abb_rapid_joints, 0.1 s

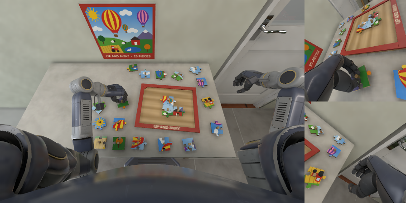R joints 86 42 -59 101 49 -83 -11, 442 -434 135, 0 0 -100, 100 0 0, 27, tips 15 26 124, 21 68 126, 4 68 125, -12 69 122, -28 70 109. L joints 53 13 -45 101 43 -93 -59, 420 177 34, 0 0 -100, -49 87 0, 5, tips 15 -37 124, 24 -58 125, 6 -57 125, -9 -41 61, -21 -40 55. Torso joints 594. Base. Head 0 62. Camera 97 -1 636, 47 0 -88, 0 -100 0
T_ROB_R: MoveAbsJ [86.2,42.2,-58.7,101.1,48.7,-82.8,-11.2], vmax, fine, tool0;
T_ROB_R: g_MoveTo 26.8;
T_ROB_R: Set_thumb [15.0,26.0,124.3];
T_ROB_R: Set_index [21.0,67.9,125.9];
T_ROB_R: Set_middle [4.1,67.8,125.2];
T_ROB_R: Set_ring [-12.4,68.5,121.7];
T_ROB_R: Set_little [-27.8,69.9,109.1];
T_ROB_L: MoveAbsJ [52.9,13.1,-44.8,101.3,43.2,-92.6,-59.0], vmax, fine, tool0;
T_ROB_L: g_MoveTo 5.2;
T_ROB_L: Set_thumb [15.0,-37.4,124.1];
T_ROB_L: Set_index [23.7,-58.5,125.3];
T_ROB_L: Set_middle [6.1,-56.6,125.0];
T_ROB_L: Set_ring [-9.5,-41.0,61.2];
T_ROB_L: Set_little [-21.3,-40.4,55.1];
Set_torso [593.6];
Set_base [0.0,0.0,0.0];
Set_head [0.0,62.0];

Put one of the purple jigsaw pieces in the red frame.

T_ROB_R: g_MoveTo 26.7;
T_ROB_R: Set_thumb [15.0,25.7,124.4];
T_ROB_R: Set_index [20.9,68.4,125.5];
T_ROB_R: Set_ring [-12.5,68.4,121.8];
T_ROB_R: Set_little [-27.8,70.6,109.0];
T_ROB_L: MoveAbsJ [50.0,15.1,-45.3,104.5,44.1,-94.5,-53.8], vmax, fine, tool0;
T_ROB_L: g_MoveTo 0.0;
T_ROB_L: Set_thumb [15.0,-40.3,123.2];
T_ROB_L: Set_index [23.4,-57.0,124.9];
T_ROB_L: Set_middle [6.1,-55.0,124.4];
T_ROB_L: Set_ring [-9.6,-40.7,61.5];
T_ROB_L: Set_little [-21.1,-39.8,55.3];
Set_base [-0.1,0.0,0.0];
